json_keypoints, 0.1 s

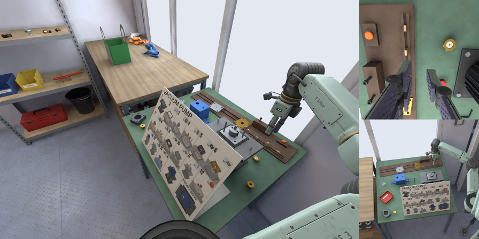R 679 -388 135, 0 1 -100, -58 82 1, 22. Base. Head 0 42. Camera 240 0 585, 74 0 -67, 0 -100 0
{"arm": {"points": [679.8, -389.3, 255.2, 691.4, -405.0, 135.0, 667.4, -370.9, 135.4]}, "base": [0.0, 0.0, 0.000], "head": [0.001, 0.734]}

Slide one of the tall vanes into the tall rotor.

{"arm": {"points": [688.0, -414.3, 219.2, 699.6, -430.9, 99.1, 675.2, -397.1, 99.3]}}
